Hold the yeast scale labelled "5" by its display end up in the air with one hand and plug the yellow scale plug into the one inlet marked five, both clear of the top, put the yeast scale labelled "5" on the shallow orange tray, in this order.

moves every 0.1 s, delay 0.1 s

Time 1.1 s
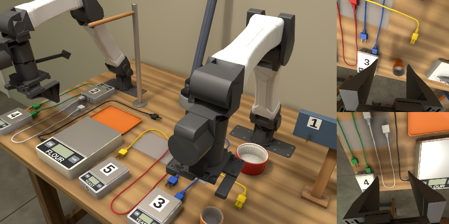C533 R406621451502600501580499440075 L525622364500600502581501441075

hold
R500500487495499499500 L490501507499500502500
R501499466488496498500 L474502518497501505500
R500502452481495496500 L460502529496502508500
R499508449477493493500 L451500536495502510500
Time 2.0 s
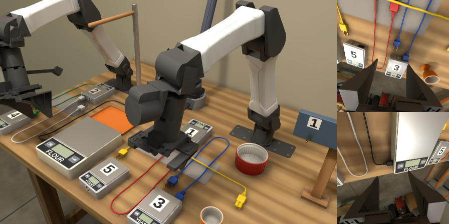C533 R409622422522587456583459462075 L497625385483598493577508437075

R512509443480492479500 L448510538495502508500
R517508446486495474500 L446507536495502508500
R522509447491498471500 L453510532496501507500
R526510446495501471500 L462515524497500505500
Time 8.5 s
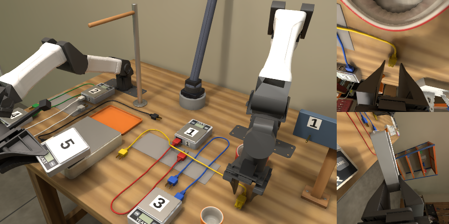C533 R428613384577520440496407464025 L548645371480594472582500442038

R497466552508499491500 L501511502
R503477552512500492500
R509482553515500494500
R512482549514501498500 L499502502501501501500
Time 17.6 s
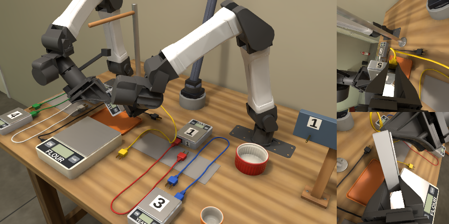C533 R456618445562571467494463407025 L482615450465549580542584467019

hold
R497498497499502499500 L503495506501501500518
R501496498500501497500 L499495503500501503500
R502496498 L499495503
L501494502
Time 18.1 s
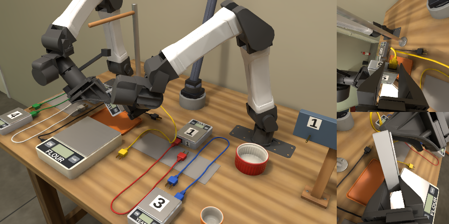C533 R457618445563571468494463407025 L481615450465549580541585466037

L506490498
R500495499499502498500 L511485492501500501500
R497494501498507501500 L515480486
R493493505497513506500 L517478480500499502500
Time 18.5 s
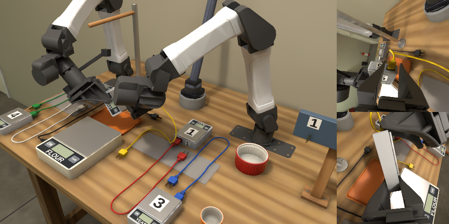C533 R456619445561572466492463408025 L485613447466549580543584467037

R490491509497518509500 L521481476497496501500
R490490510497520510500 L524486470494492501500
R491492510497521509500 L522490458491487501500
R491494511497521509500 L519495448488483501500
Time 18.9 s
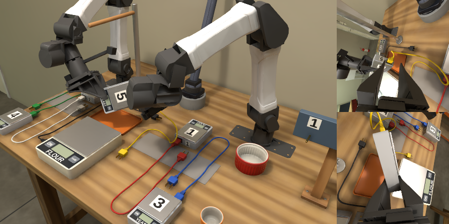C533 R452617450539579452476459412025 L492607435457554572545582466037

R492495511497520510500 L511495440486481502500
R493494509496519511500 L504494436485480503500
R492494508496520511500 L502495433485480503500
R492494508496520511500 L501495431484480503500
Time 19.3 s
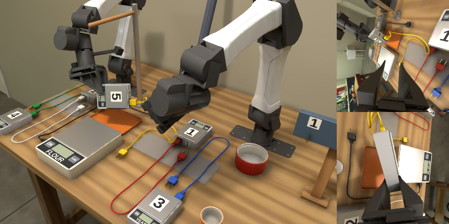C533 R448617455512583445460454421025 L495607410439564548553577465037

R492497507495520511500 L502499432485479502500
R492499506495519511500 L501502430485479502500
R493502502495515509500 L501502431485479502500
R494504498495511506500 L500500431486479502500
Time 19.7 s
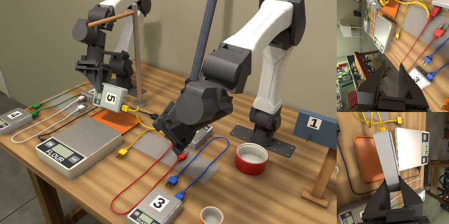C533 R446620460486583446449447432025 L496609385429569517561572467037

R496501495494506503500 L499502431486479501500
R498495493494503502500 L497504430486479501500
L497505440488482501500
L498503454491486501500
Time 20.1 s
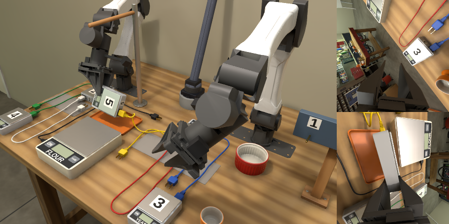C533 R445623461482583448447447434025 L495610361428568487568567471037

L499501470495491501500
hold
hold
hold
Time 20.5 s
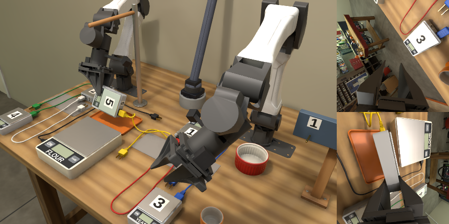C533 R445623461482583448447447434025 L495610355428567480570567474037

R497496486490503499500
R495502481487505497500
R497509482489504497500
R499510486492502498500
R499508490
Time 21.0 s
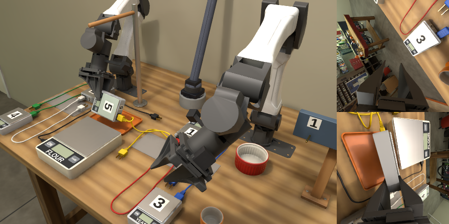C533 R444628458481580443443444440025 L495610355428567480570567474037

R499504492495501499500
R500501493496500499500
R499500495497500499500
R500498495497500499500
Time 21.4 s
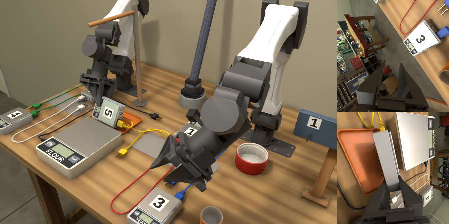C533 R444632459482581444442445440025 L495610355428567480570567474037

hold
hold
R500498496497500499517
R501501499499500499535
R502503502502500498500
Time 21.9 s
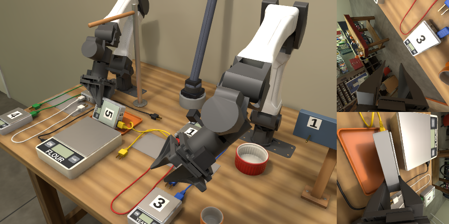C533 R444633459482581445442446440044 L495610355428567480570567474037

R504506506504499497520
R507511509505499496500
R508512508505499496500
R508511507506499495500
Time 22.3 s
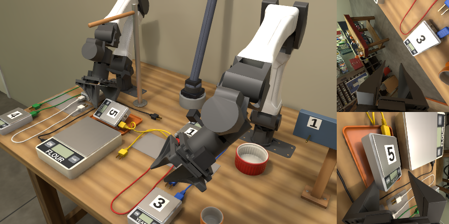C533 R446636461484585449441451436075 L495610355428567480570567474037

R509508507506499494500
R509504506505499495500
R508501504504499496500
R507499503503499496500
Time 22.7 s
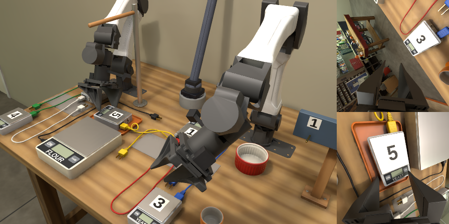C533 R448639464489589455439458432075 L495610355428567480570567474037

R507498503503499496500
R506493504501499498500
R505487506499500500500
R504479506498500500500
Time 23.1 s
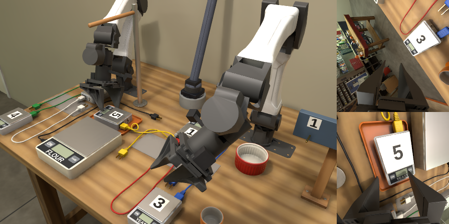C533 R450639466491590458439462431075 L495610355428567480570567474037

R502471504
R495461499500499499500
R491457496501499498500
R492469497
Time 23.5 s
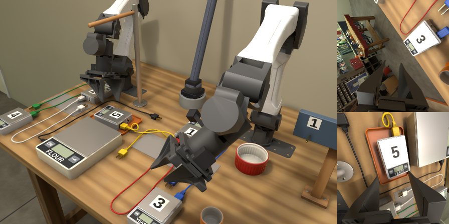C533 R449627467492590457439462430075 L495610355428567480570567474037

R498486500
hold
hold
R500497500
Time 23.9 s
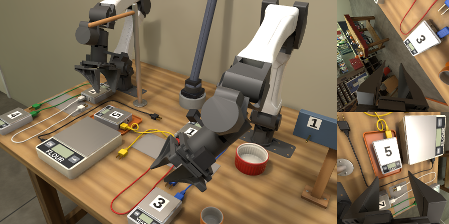C533 R447622466492590458439462430075 L495610355428567480570567474037

hold
hold
hold
hold
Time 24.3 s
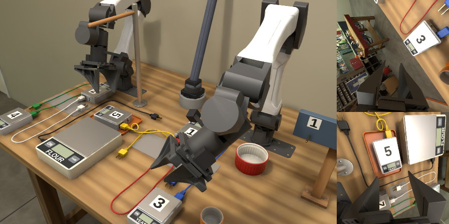C533 R447622466492590458439462431075 L495610355428567480570567474037

hold
hold
hold
hold
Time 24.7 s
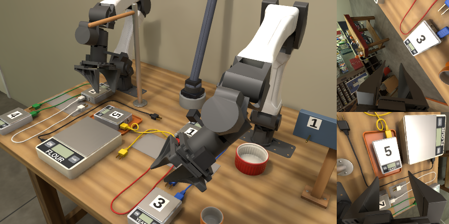C533 R447622466492590458439462431075 L495610355428567480570567474037

hold
hold
hold
hold
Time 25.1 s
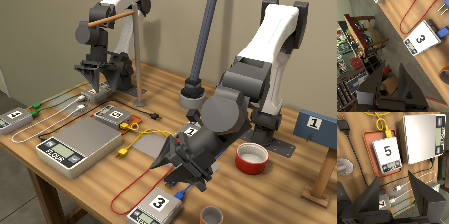C533 R447622466492590458439462431075 L495610355428567480570567474037

done
